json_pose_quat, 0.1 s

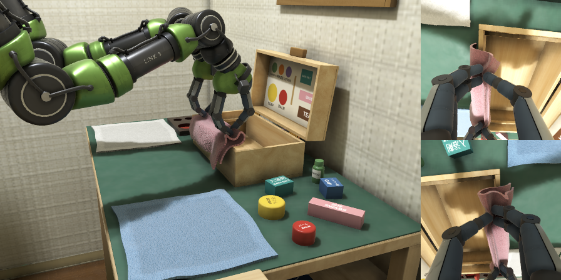R 633 -82 115, 0 0 -100, -100 -1 0, 0, tips 0 -5 140, 12 9 144, -12 10 145. L 637 84 117, 0 0 -100, 100 0 0, 0, tips 0 -4 140, 12 -21 145, -12 -21 145. Base. Camera 299 -868 397, 32 89 -34, 94 -34 0
{"right": {"position": [0.633, -0.082, 0.115], "rotation": [0.000, -0.710, 0.704, 0.000], "gripper": 0.000, "thumb": [0.000, -0.005, 0.140], "index": [0.012, 0.009, 0.144], "middle": [-0.012, 0.010, 0.145]}, "left": {"position": [0.637, 0.084, 0.117], "rotation": [0.001, -0.706, -0.709, 0.000], "gripper": 0.000, "thumb": [0.000, -0.004, 0.140], "index": [0.012, -0.021, 0.145], "middle": [-0.012, -0.021, 0.145]}, "base": [0.000, 0.000, 0.000]}

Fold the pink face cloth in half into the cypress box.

{"right": {"position": [0.649, -0.082, 0.109], "rotation": [0.001, -0.710, 0.704, 0.000], "thumb": [0.000, 0.015, 0.128], "index": [0.012, -0.009, 0.135], "middle": [-0.012, -0.010, 0.134]}, "left": {"position": [0.653, 0.084, 0.111], "rotation": [0.000, -0.706, -0.708, -0.001], "thumb": [0.000, -0.024, 0.125], "index": [0.012, 0.000, 0.136], "middle": [-0.012, 0.000, 0.137]}}
